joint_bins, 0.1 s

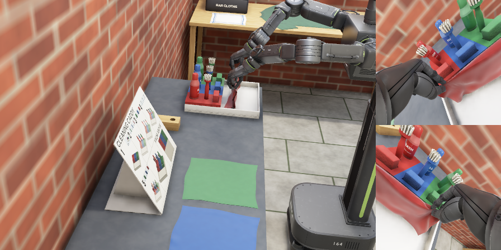R joints 103 26 -121 92 58 -52 84, 618 -93 127, 4 0 -100, 100 0 4, 0, tips 14 33 103, 21 42 105, 2 41 102, -9 36 47, -18 35 43. L joints 101 29 -118 92 57 -53 81, 619 107 127, 3 0 -100, -100 0 -3, 0, tips 13 -31 103, 21 -40 105, 2 -43 104, -8 -36 47, -18 -35 43. Torso joints 761. Base. Camera 634 1998 996, 9 -86 -50, -99 -13 4

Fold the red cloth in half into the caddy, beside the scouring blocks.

126 130 127 133 122 127 133 0 128 128 128 128 128 128 128 128 128 128 128 128 128 128 128 126 129 127 132 122 127 133 0 128 128 128 128 128 128 128 128 128 128 128 128 128 128 128 128 128 128 128
